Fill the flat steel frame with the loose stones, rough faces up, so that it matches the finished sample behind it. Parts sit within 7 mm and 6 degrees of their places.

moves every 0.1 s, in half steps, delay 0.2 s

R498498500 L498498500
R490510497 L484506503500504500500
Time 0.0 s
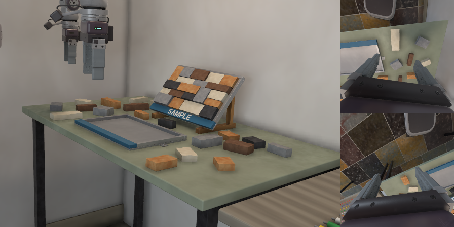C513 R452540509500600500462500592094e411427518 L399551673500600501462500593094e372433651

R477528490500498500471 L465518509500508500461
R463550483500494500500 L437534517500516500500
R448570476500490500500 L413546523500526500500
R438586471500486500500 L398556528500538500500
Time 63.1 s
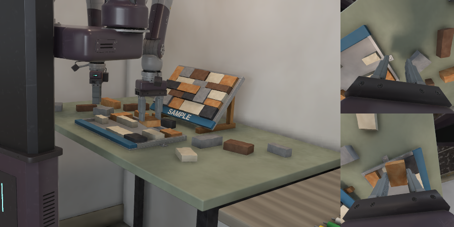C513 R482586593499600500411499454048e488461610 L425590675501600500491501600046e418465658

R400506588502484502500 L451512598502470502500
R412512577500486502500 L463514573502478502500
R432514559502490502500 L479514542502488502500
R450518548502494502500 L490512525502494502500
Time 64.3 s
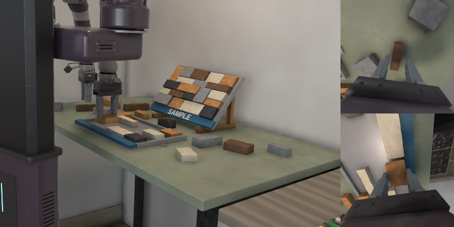C513 R444594625500600500422500437048e447468613 L410596706500600500456500590046e403480668

hold
R500498496
R504498494 L504496494
hold
hold
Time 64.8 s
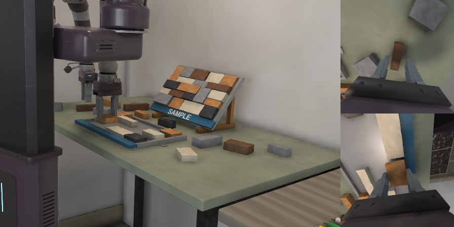C513 R444594625500600500422500437048e447468613 L410596706500600500456500590046e403480668

R500498498
hold
R500498498 L500498498
R500502498 L500506498
R502508498 L502514496
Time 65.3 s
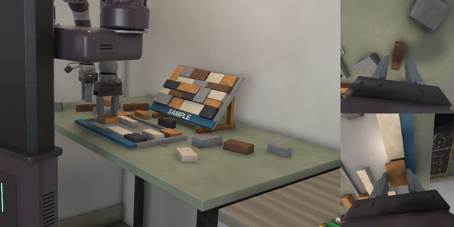C513 R444594625500600500422500437048e447468613 L410596706500600500456500590046e403480668

R502512498 L502518496
R500514498 L500518498
R500516498 L500512498
R500516498 L500506496
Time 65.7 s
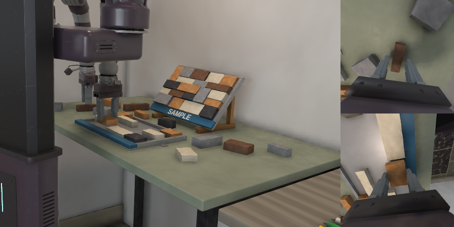C513 R444596625500600500422500437048e447470613 L410599706500600500456500590046e404483668

R502510494
R501506492
R501504492
R502504494
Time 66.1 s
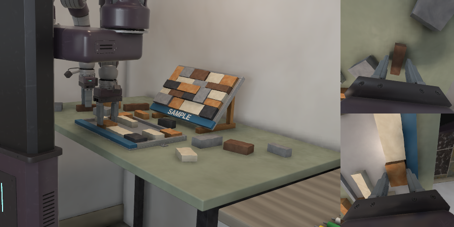C513 R444600625500600500422500437048e447473614 L410601706500600500456500590046e403485668

R502502494
R502500496
hold
hold
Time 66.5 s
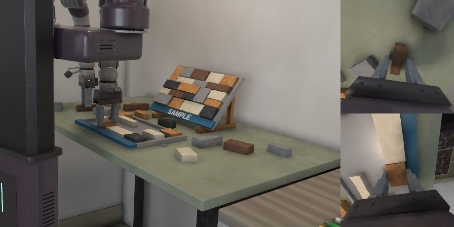C513 R444602624500600500422500437048e447475614 L410601706500600500456500590046e403485668

L502498498500500500472
hold
hold
L500496496
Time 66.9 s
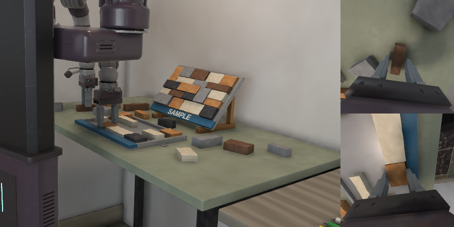C513 R444602624500600500422500437048e447475614 L410601706500600500456500590031e404485668

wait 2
R500498496
R500498494
R498498494500500500514
R498498494500500500508
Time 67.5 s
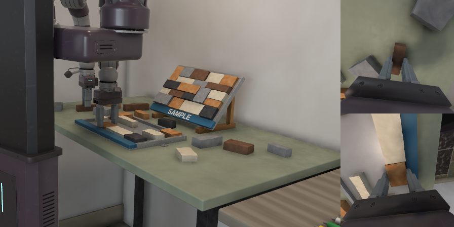C513 R444602624500600500422500437048e447475614 L410601706500600500456500590028e404485668

hold
hold
R502496498 L500494498
R504476498 L502474494502502500500
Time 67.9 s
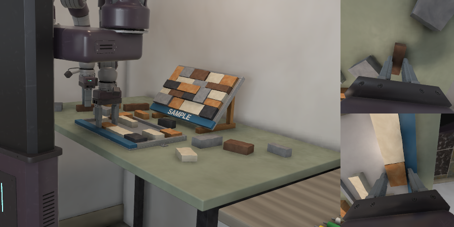C513 R444602623500600500422500437056e447475614 L410601706500600500456500590028e404485668

R510456493500502500509 L507452485502504500500
R536452469500504500500 L521438460500512500500
R564460439500508500500 L535434433498524500500
R582474419500512500500 L547444410498542500500
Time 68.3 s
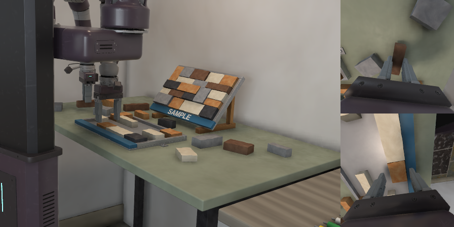C513 R446596623500600500422500438065e448470613 L412595704500600501458499591028e404479667

R589484411500514500500 L556462393498556500500
R593492409500518500500 L558478387498566500500
R593498409498520498500 L558490387498572500500
R595500408498522498500 L559496385498576500500
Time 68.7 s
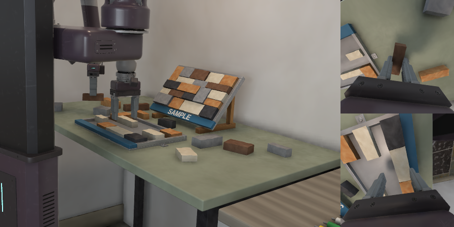C513 R464590606499600501416500445065e462463612 L422584684500600501492499600028e412463660

R595498408500522498500 L561498383500576500500
R593500407500522498500e655524458 L559504385500572500500e538494467
R593502405498520498500 L557508385498566500500
R593506409498518498500 L554516396500554500500
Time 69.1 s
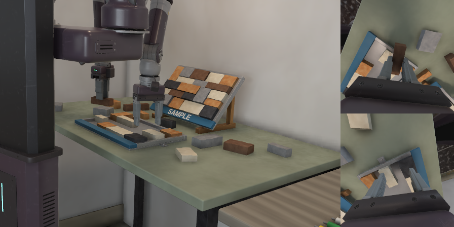C513 R485590587499600501409499459065e490466609 L436584659501600501547498588028e426458649

R589510411500518496500 L546520414500540500500
R580514420500516496500 L530520442500524500500
R567520433498512498500 L515520467500512498500
R547522454 L507514485
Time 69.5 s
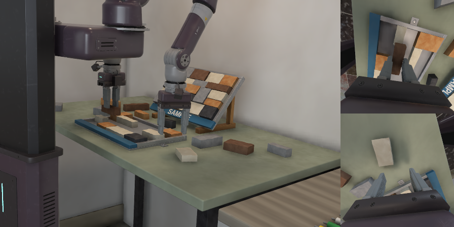C513 R506592567499600501404499472065e525470586 L446588638500600501576499565028e440461636

R526520474498504496500 L500506496
R511514487 L496502500
R502508496
R500502498
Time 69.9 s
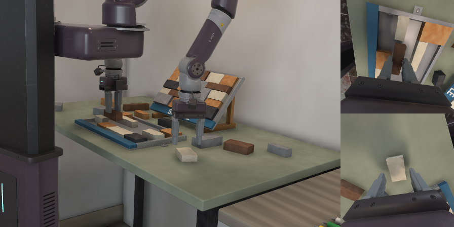C513 R516597558500600501403500477065e538473568 L448591635501600501578499563028e443464633

hold
hold
hold
hold
